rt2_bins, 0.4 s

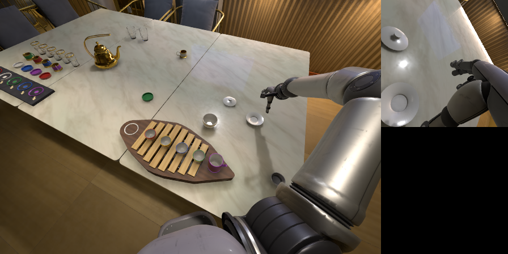R 521 -504 152, 1 -1 -100, 92 -40 1, 81, tips 13 -21 99, 20 107 95, 4 104 102, -10 55 87. Base. Head -15 55. Camera 120 -21 674, 56 -15 -82, -26 -97 0

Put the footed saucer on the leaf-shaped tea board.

0 133 133 66 130 128 130 0 128 128 128 128 128 128 128 128 128 127 138 131 128 128 128 128 128
